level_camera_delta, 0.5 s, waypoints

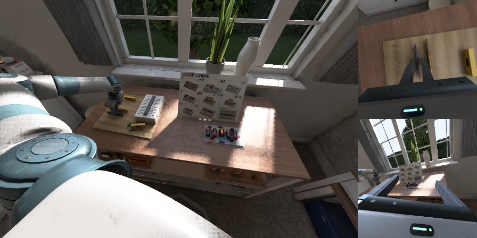R 500 336 -99, -17 7 98, 91 38 13, 128. L -450 606 580, -39 92 8, 21 0 98, 22. Base. Head 30 50. Camera 651, 0 76 65, 100 0 0

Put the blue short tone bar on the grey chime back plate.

R500500500500500500500 L500503500500500500478 B500500500 E500500
